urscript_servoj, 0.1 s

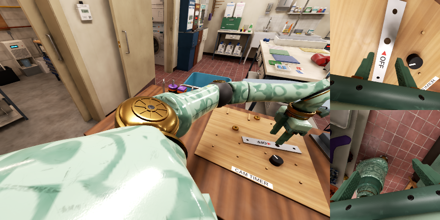R joints 115 60 -95 114 -118 116 -164, 445 -281 175, 0 0 -100, 0 -100 0, 110. L joints 84 42 -67 65 -146 119 -42, 599 363 69, -1 0 -100, -36 -93 1, 46. Torso joints 289. Base. Head 83 38. Camera 96 85 477, 9 78 -62, 99 -12 0
servoj([2.0053, 1.0460, -1.6569, 1.9934, -2.0631, 2.0277, -2.8701]) # right
rq_move(0) # right
servoj([1.4684, 0.7396, -1.1747, 1.1311, -2.5420, 2.0838, -0.7416]) # left
rq_move(149) # left
set_torso([0.289])
set_base([0.000, 0.000, 0.0000])
set_head([1.4523, 0.6705])

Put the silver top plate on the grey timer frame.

servoj([1.4645, 0.7405, -1.1709, 1.1346, -2.5455, 2.0757, -0.7311]) # left
set_base([0.000, 0.000, -0.0003])
set_head([1.4510, 0.6703])
